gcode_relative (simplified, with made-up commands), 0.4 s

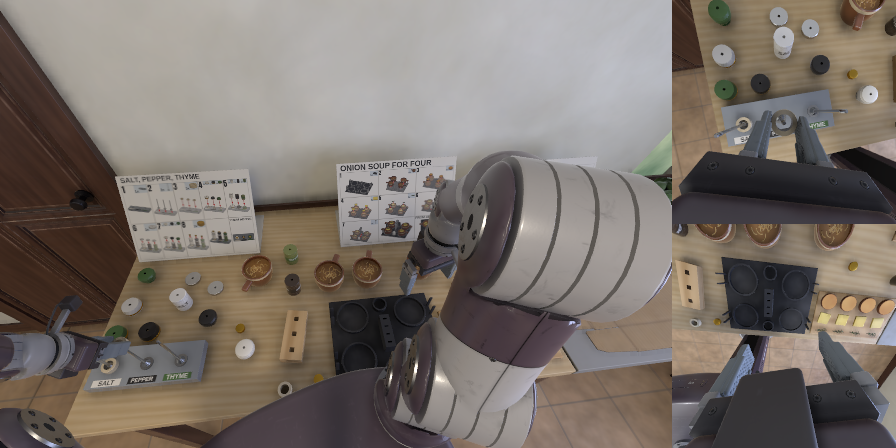R 240 -332 1173, 0 -1 -100, 0 -100 1, 94. L 420 345 1037, 34 -25 -91, -60 -80 0, 35. Base. Head -22 48. Camera 14 -30 1705, 62 -26 -74, -38 -92 0

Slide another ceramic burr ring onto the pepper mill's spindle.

T2 G91 G1 X-0.1 Y0.0 Z-61.4 A0.1 B-0.4 C0.3 S22.4
